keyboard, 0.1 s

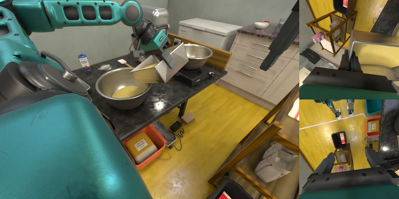R 215 84 136, 0 100 0, -62 0 79, 94. L 77 223 437, 64 77 5, -54 40 74, 8. Camera 544, 0 68 73, 100 0 0

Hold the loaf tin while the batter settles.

L> x8
